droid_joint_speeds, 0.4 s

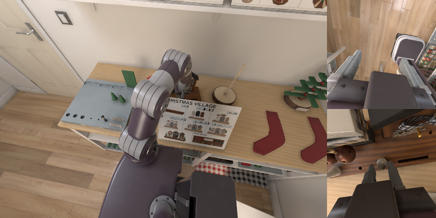R joints 110 38 38 75 24 18 -54, -71 -642 88, 5 -24 -97, -98 -21 0, 32. L joints 48 18 25 104 0 33 -48, 299 453 209, 0 0 -100, 0 -100 0, 94. Torso joints 753. Base. Head -80 59. Camera -49 -68 833, 9 -51 -86, -98 -17 0

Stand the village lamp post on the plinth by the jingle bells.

[-0.03, -0.18, -0.17, 0.15, -0.29, 0.17, 0.43, 0.66, 0.00, 0.00, 0.00, 0.00, 0.00, 0.00, 0.00, 0.00, 0.000, 0.000, 0.000, 0.000, 0.00, 0.00]
